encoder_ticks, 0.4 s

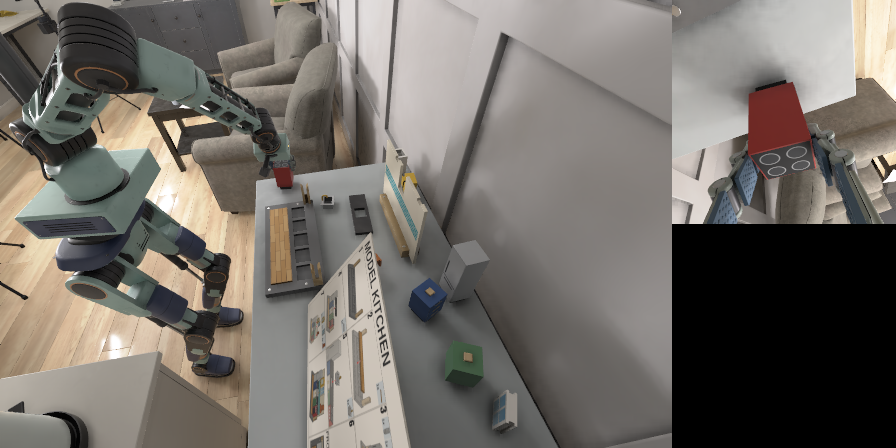R joints 29 55 49 115 -15 21 -73, 461 227 83, 0 54 -84, -100 0 0, 53. Torso joints 400. Base. Camera 641 -626 698, -1 68 -73, 100 -4 -5
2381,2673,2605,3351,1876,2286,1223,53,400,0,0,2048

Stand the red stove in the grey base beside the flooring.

2417,2648,2631,3368,1884,2308,1217,44,400,0,0,2048
